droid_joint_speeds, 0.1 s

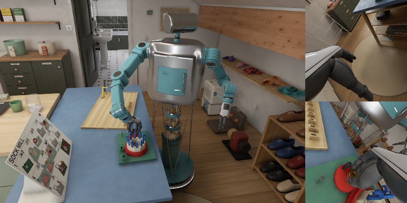R joints 66 15 -78 46 100 -93 -121, 457 -134 61, 1 0 -100, -86 52 -1, 21, tips 15 27 124, 24 63 125, 6 63 125. L joints -45 14 34 144 38 -73 -4, 191 366 89, -14 -3 -99, -99 -5 14, 96, tips 15 12 123, 21 -106 124, 4 -106 125. Torso joints 392. Base. Camera 1375 311 794, -84 -30 -45, -34 94 1

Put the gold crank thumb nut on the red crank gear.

[-0.36, 0.72, 0.36, 1.09, 0.01, 1.00, 1.78, 0.93, 0.000, 0.000, 0.000, 0.000, 0.000, 0.000, 0.000, 0.000, 0.000, 0.00, 0.00, 0.00, 0.00, 0.00, 0.00, 0.00, 0.00, 0.000, 0.000, 0.000, 0.000, 0.000, 0.000, 0.000, 0.000, 0.000, 0.000, 0.000, 0.000, 0.00]
